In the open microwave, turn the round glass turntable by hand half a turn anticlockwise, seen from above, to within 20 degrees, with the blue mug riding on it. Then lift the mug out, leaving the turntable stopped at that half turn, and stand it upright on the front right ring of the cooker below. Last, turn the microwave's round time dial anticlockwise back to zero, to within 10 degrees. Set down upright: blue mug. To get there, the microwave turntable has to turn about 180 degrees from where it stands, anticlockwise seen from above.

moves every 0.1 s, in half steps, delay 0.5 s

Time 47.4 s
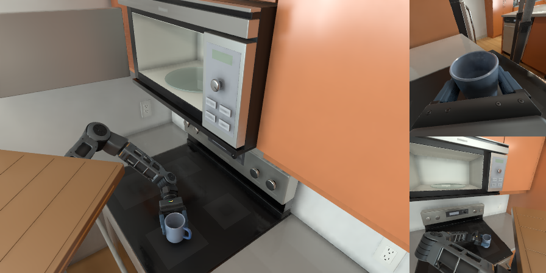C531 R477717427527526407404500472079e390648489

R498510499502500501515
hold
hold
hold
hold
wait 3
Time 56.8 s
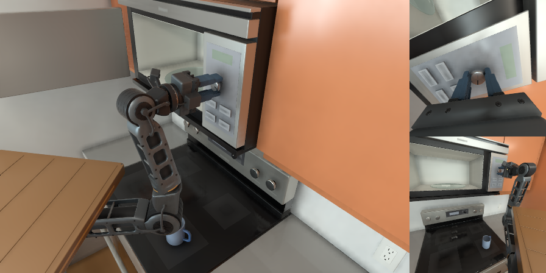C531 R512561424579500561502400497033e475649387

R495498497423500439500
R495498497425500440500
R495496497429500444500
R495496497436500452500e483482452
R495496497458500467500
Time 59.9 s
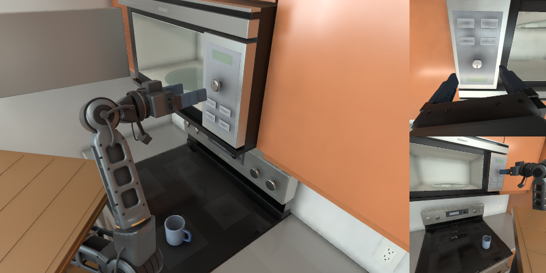C531 R496561412579501561440519578094e465644346

hold
hold
hold
hold
hold
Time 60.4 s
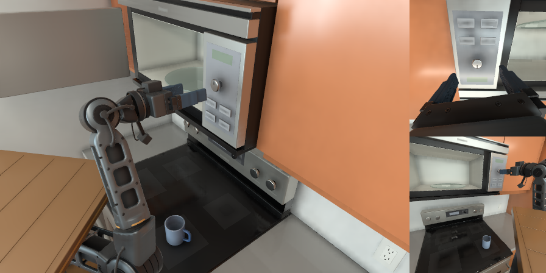C531 R496561412579501561440519578094e465644346

done
